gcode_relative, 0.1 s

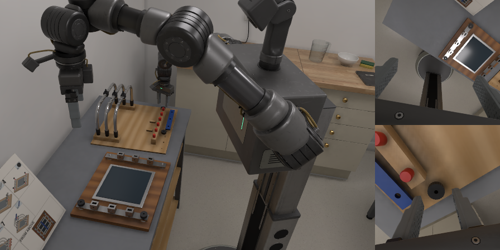R 237 -761 56, 1 0 -100, 76 -65 1, 42. L 595 98 594, 0 0 -100, 0 -100 0, 110. Base. Camera 502 821 1054, -21 -79 -58, -98 21 7

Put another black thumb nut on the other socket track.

G4 P0
